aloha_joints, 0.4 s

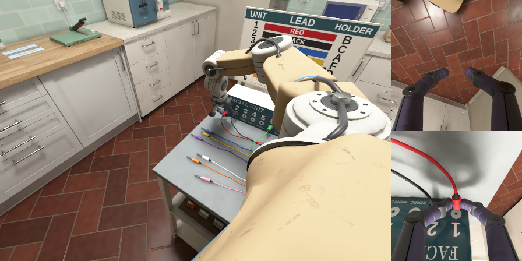R joints 83 67 -108 63 -66 -19 88, 343 -701 50, 0 -45 -89, 100 0 0, 7, tips 0 -13 145, 0 12 146. L joints 126 42 -121 131 -71 10 114, 325 294 188, 8 5 -100, -51 86 0, 25, tips 0 21 146, 0 -20 147. Torso joints 539. Base. Head -55 44. Camera 66 -69 592, 41 -59 -70, -82 -57 0
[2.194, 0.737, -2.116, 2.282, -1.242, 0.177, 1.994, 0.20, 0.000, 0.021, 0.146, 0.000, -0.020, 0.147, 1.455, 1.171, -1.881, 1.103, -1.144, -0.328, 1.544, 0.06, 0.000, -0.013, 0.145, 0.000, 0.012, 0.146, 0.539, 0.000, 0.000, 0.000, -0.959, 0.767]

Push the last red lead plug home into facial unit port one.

[2.194, 0.736, -2.116, 2.280, -1.242, 0.178, 1.993, 0.20, 0.000, 0.021, 0.146, 0.000, -0.020, 0.147, 1.439, 1.121, -1.872, 1.006, -1.168, -0.299, 1.580, 0.00, 0.000, -0.001, 0.140, 0.000, -0.006, 0.138, 0.539, 0.000, 0.000, 0.000, -0.958, 0.767]
